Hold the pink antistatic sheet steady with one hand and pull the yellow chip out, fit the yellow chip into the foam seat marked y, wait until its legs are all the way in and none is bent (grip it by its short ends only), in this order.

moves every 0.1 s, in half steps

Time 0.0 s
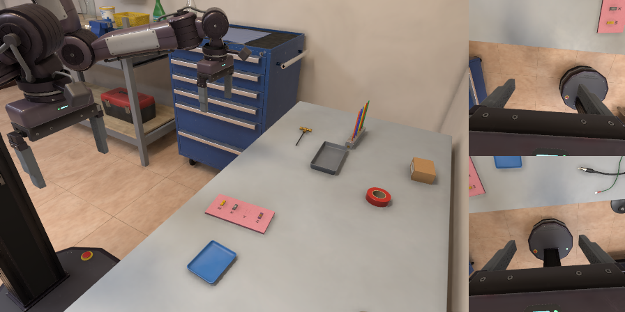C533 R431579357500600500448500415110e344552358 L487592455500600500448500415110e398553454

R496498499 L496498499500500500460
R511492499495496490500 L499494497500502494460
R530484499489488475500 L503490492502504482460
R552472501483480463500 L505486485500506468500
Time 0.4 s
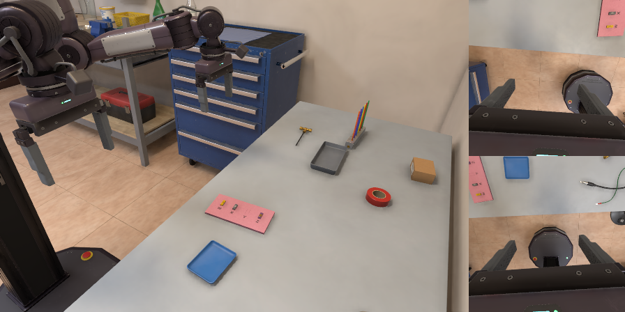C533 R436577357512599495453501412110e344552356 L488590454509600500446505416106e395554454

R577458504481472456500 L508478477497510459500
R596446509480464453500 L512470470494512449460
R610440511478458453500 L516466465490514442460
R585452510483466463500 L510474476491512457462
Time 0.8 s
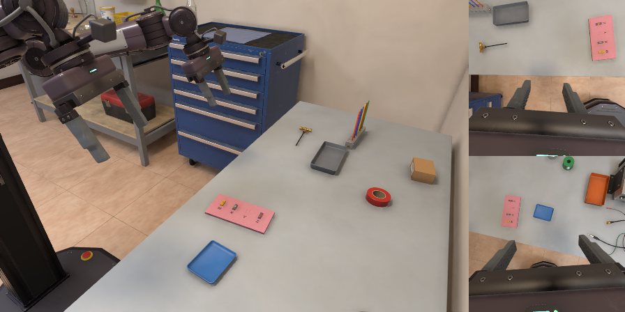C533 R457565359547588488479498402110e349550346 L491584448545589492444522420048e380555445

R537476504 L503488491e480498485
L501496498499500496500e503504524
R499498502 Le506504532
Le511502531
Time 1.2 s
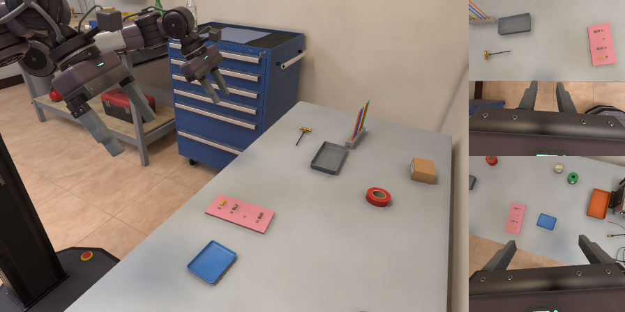C533 R460564360551585488482497402110e350549345 L492584448549587492444524420032e377555446

Le515502532
Le516502533
Le518500535
Le520498540
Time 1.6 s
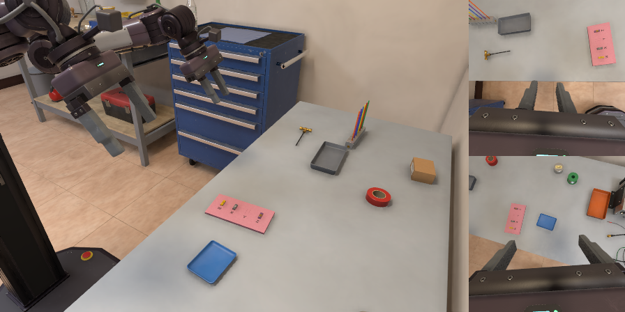C533 R460564359551585489482497402110e350549345 L492584447549587492444524421032e379556454

Le523496546
Le523494550
R526482504493488489500 L502486488491508482500e489488577
R573458510485470474500 L509468465478520453500e438480591
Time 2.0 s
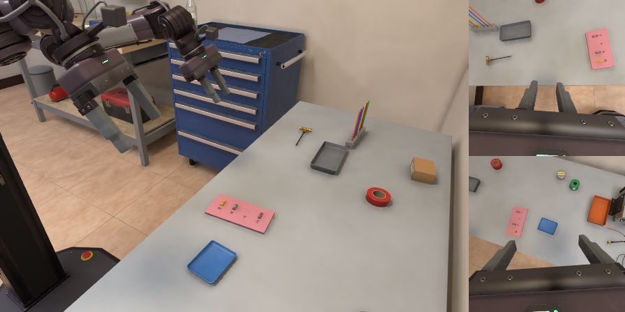C533 R465561360556582489489495401110e351548344 L493582446556581485443526422032e380554467

R601440515484458465500 L510452451470530439500e423476578
R608432517484454465500 L507446448467536441500e445480545
R612430518485454468500 L506446449466542449500
R613434521491454472500 L504450451470546458500
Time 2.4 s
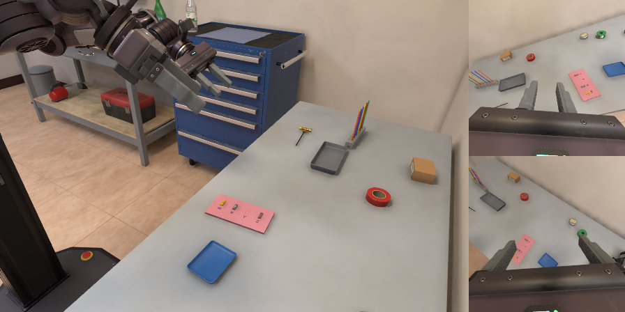C533 R489548364576565503519482404110e363541341 L494572434573547450434532433032e369550479

R607438521495456477500 L501452452475548468500
R592442520497460482500 L497454453480550478500
R570452517501468490500 L492456453487552487500
R546464513507476498500 L490458454497550497500
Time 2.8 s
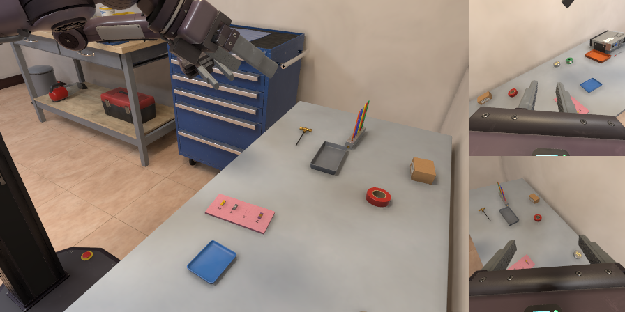C533 R509537368578558524543479412110e379527344 L494563424553530421416534457032e380548486

R525476508508484503500 L491462457507546504500
R505488504 L491466459515540511500
L492468461525530519500e610448530
L493470464534520526500e613428535
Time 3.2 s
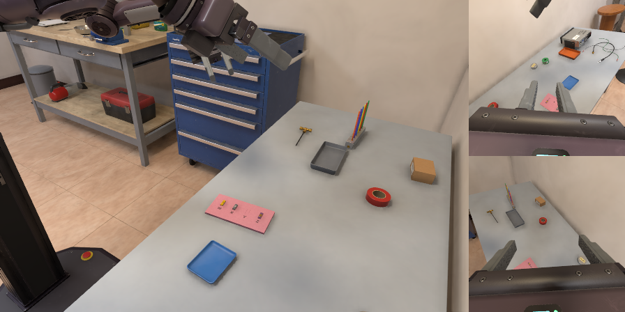C533 R511535369576558529547482414110e383521344 L493556415526547416405527486032e402539494

L494472468539510528500e613410535
L494476473541500528500e606404523
L495478477539490528500e599410501
L497480482535482527500e580432480
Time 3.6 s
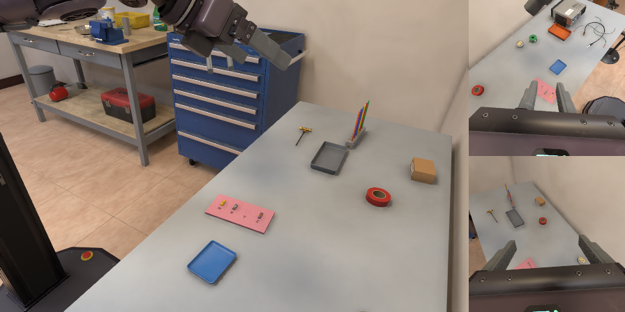C533 R511535369576558529547482414110e383521344 L493551409515574434401509489032e424520499

L498482487532478523500e569458458
L497480484531478521500e566456453
R496498501 L497482484526476517500e560438465
L498484487523474514500e551428475
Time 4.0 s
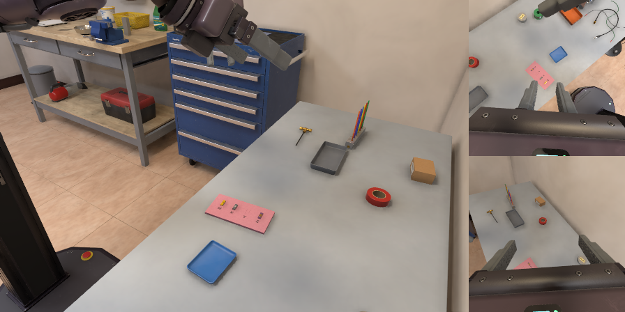C533 R511535369576558529547482414110e383521345 L493548406512588454404499471032e438508492

L496486488520474515500e545426473
L495484490518476515500e540426469
L497484491521474513500e539422460
L496484488521466513500e537416451
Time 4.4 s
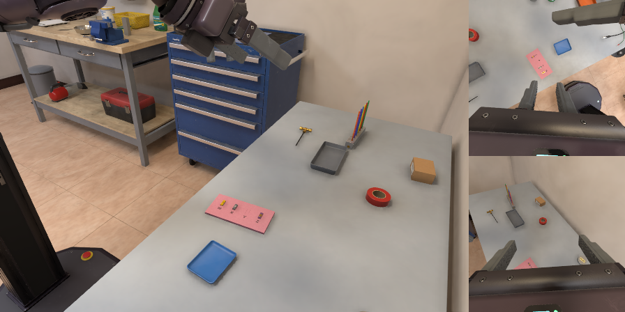C533 R511535369576558529547482414110e383521345 L493546404510595471413494452032e446491486

Re504492499 L496482486521460513500e532412441
L496482486522458516500e527414433
L498480487522454516500e520412420
L496478486522448516500e513412410
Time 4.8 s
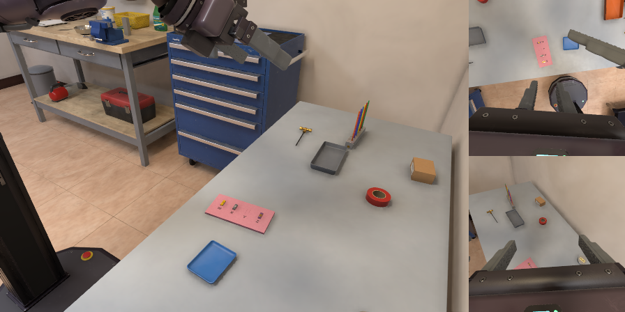C533 R511536369576558529547482414110e383521344 L493542401505599489435495424032e452472473

L497478489521448513500e506430413
L497482491516458509500e501450429
L496490494509474505500e499474451
L496494499504488501500
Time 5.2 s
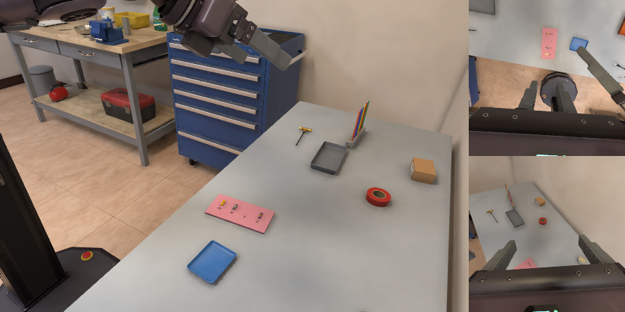C533 R511535369576558529547482414110e383521345 L493539399500600500458500409032e452460460

L496498501
L496498501
hold
hold
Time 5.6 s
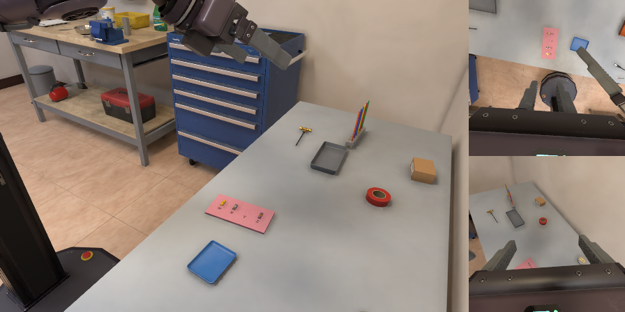C533 R511535369576558529547482414110e383521345 L493539399500600500458500409032e452460460

hold
R493496496 L492498497
R491496497 L491496497
hold
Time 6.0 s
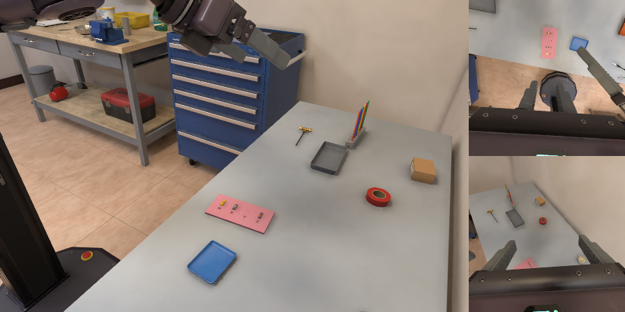C533 R511535369576558529547482414110e383521344 L493539398500600500458500409032e452460460

R494498498
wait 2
L496500501
R496502501 L496504501
R494510500e505504497 L496512501e501514490
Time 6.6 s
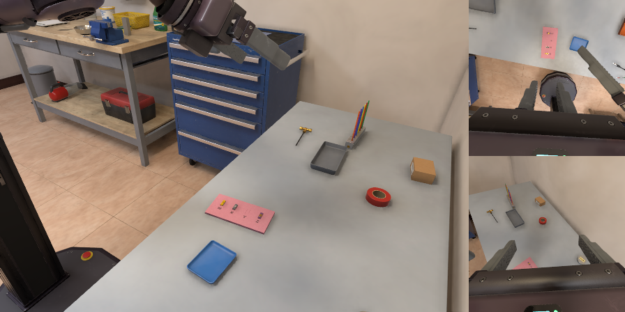C533 R511535369576558529547482414110e383522344 L493539399500600500458500409032e452460460

R494520500e505514497 L496518499e501522490
R496524499e505520497 L496524499e501530490
R498528499e506526500 L496530499e501534490
R496538499e504534499 L496538501e501542490
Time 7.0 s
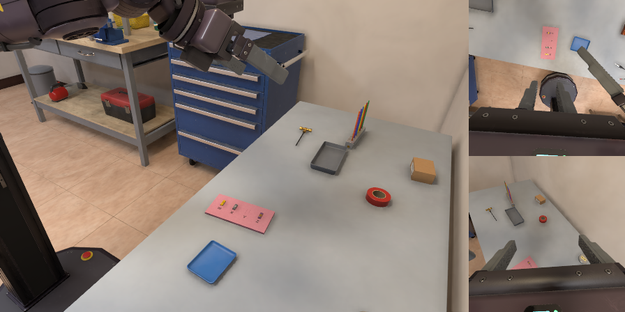C533 R511541369576558529547482414110e383528344 L493545399500600500458500409032e452466460

R496544501e504536499 L496542501e503546491
R494548498e503538499 L496548501e503550491
R494552498e502540501 L496552499e503550491
R496544501e504538501 L496546499e503546491
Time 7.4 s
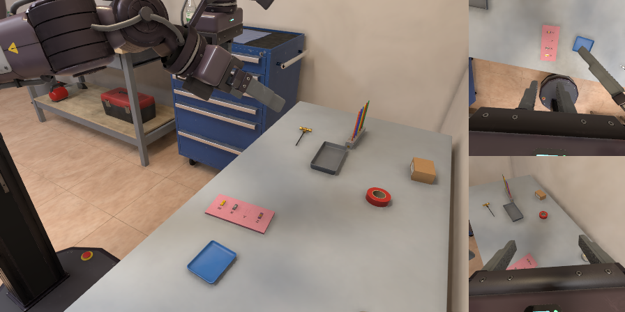C533 R511553368576558529547482414110e383538344 L493556399500600500458500409032e452476460

R496540501e504534499 L496540499e501544492
R496538501e504534499 L496538501e501544492
R496540499e504536499 L496540501e501546492
R496540501e504536499 L496540499e501546490
